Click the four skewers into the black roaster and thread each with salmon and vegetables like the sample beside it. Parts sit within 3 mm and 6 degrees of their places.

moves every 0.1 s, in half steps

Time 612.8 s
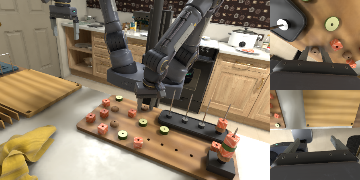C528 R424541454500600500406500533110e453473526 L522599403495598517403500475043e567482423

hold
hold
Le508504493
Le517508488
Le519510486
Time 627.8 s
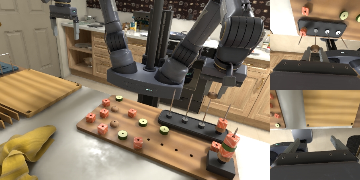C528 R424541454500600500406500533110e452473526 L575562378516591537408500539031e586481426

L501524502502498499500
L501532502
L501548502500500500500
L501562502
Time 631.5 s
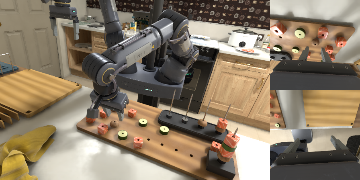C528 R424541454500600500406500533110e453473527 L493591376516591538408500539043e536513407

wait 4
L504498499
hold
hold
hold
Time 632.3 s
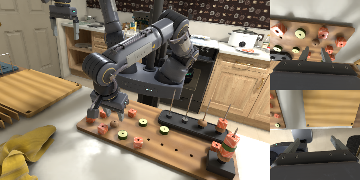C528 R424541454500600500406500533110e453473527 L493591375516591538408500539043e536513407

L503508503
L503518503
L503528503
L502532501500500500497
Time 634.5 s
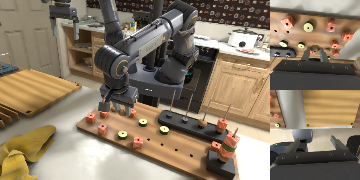C528 R424541454500600500406500533110e453473527 L502584377515591538408499539032e544504408

L587438511
L591444512
L596450513
L596456513
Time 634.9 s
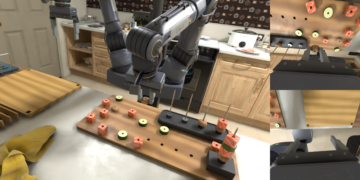C528 R424541454500600500406500533110e453473526 L519573379515591538408499539032e559491414

L595458511
L595458511
L598462512
L598466514
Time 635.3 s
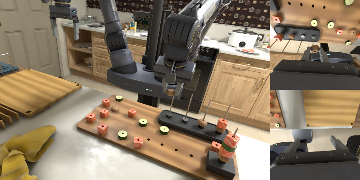C528 R424541454500600500406500533110e453473526 L543563381515591538408499539032e573483422

L590474512
L578484510
L557498508
L529508506
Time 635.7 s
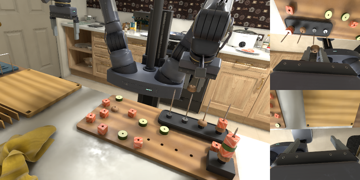C528 R424541454500600500406500533110e452473526 L559560383515591538408499539032e582479428

L511508503
hold
hold
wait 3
L499500502
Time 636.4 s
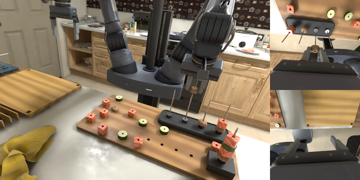C528 R424541454500600500406500533110e453473526 L560561384515591538408499539032e582479428

L499500502498500501500
hold
hold
L501506502
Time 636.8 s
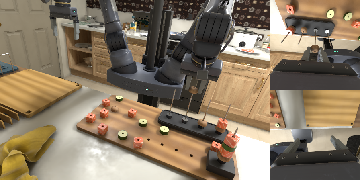C528 R424541454500600500406500533110e453473526 L560561384515591537408500539032e582479428

L502514501
L502524501
L501532502
L501548502
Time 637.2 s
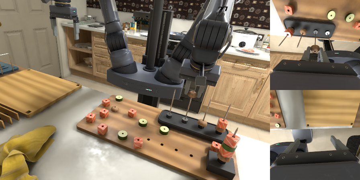C528 R424541454500600500406500533110e453473526 L560566384515591537408500539032e582480426

L501562502
L501570502
L501574502
L502568501
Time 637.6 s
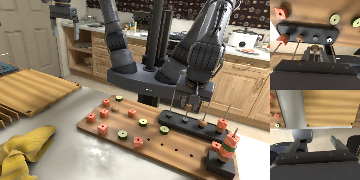C528 R424541454500600500406500533110e453473526 L560581384515591538408500539032e580484420

L501556502
L501538502
L501522502500500500511
L501510502
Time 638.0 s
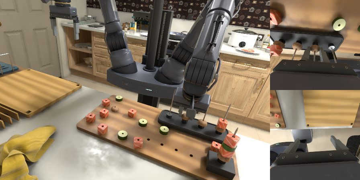C528 R424541454500600500406500533110e453473526 L560591384515591538408500539032e578488416

hold
hold
hold
hold
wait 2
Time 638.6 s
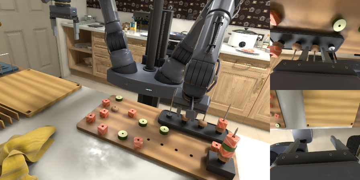C528 R424541454500600500406500533110e453473526 L560591384515591538408500539043e578488416

L497490489
L490480474
L482476470500498500500
L475478474500496500500
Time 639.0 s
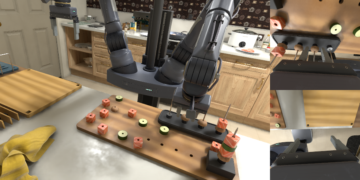C528 R424541454500600500406500533110e453473526 L558588379515591538408500538043e577489415

L455484491499494498500
L430492511499494498500
L410498527500494500500
L398500535499492502500
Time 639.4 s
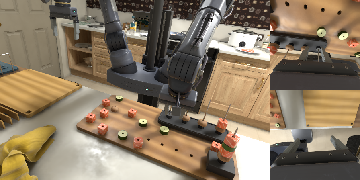C528 R424541454500600500406500533110e453473526 L544586380514591538406500534043e570490414

L397502538498492501500
L397502540500494500500
L398504542501494502500
L400504541501492502500
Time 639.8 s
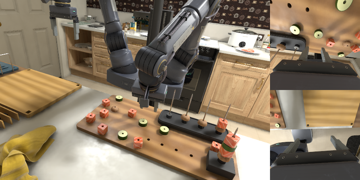C528 R424541454500600500406500533110e453473526 L521587388512591539404500529043e559491414

L400506541500492500500
L400508541500492500500
L407510539500492500500
L419512535501492502500
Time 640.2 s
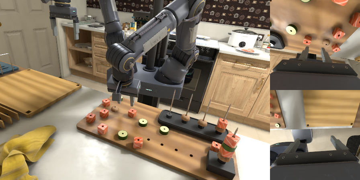C528 R424541454500600500406500533110e453473526 L499589397510591540403501523043e546495415

L444512523499494502500
L469512514499494502500
L487506506
L499502502
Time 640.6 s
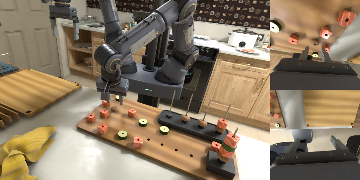C528 R424541454500600500406500533110e453473526 L490591400508591540402500519043e541497415

L502498501500500500500
hold
L502500501
L504508501
L504518501
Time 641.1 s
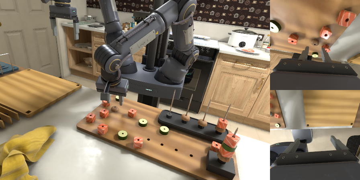C528 R424541454500600500406500533110e453473526 L490592400508591540402500519043e541498415

L504526501
L504532499500500500497
L502526499
L502516501
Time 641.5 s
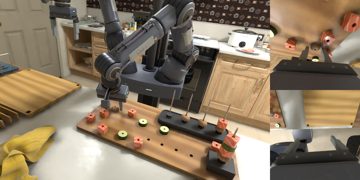C528 R424541454500600500406500533110e453473526 L491598400508591540402500519043e540501414

hold
L502500501500500500496
hold
L502498501500500500497
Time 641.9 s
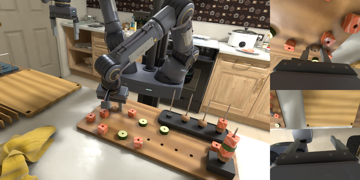C528 R424541454500600500406500533110e453473526 L491599400508591540402500519039e539501413

hold
L502498501500500500497
hold
L501500502500500500497
